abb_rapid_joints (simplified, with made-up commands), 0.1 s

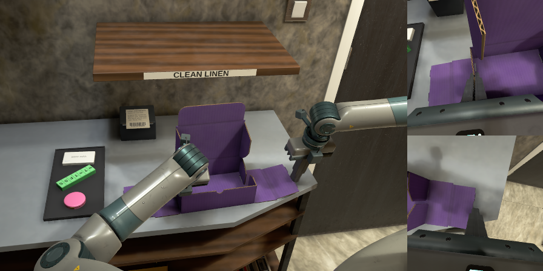R joints 92 49 -104 111 -105 74 -104, 611 -272 24, 21 -1 -98, -19 -98 -3, 0. L joints 62 28 -67 107 41 -88 57, 689 88 19, 51 -9 -86, -18 -98 0, 2. Torso joints 670. Base. Camera -70 409 827, 72 -37 -59, -42 -91 6
T_ROB_R: MoveAbsJ [92.2,49.2,-103.8,111.3,-104.6,73.7,-104.0], v10, fine, tool0;
T_ROB_R: g_MoveTo 0.0;
T_ROB_L: MoveAbsJ [61.6,28.2,-67.3,106.8,41.4,-87.8,57.3], v10, fine, tool0;
T_ROB_L: g_MoveTo 2.2;
Set_torso [670.0];
Set_base [0.0,0.0,0.0];

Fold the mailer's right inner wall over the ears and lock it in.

T_ROB_R: MoveAbsJ [94.1,51.1,-102.7,111.8,-100.9,70.2,-105.5], v80, fine, tool0;
T_ROB_L: MoveAbsJ [61.0,28.3,-67.6,106.2,41.6,-87.1,56.8], v150, fine, tool0;
T_ROB_L: g_MoveTo 0.2;
Set_torso [660.5];
Set_base [0.0,0.1,0.0];
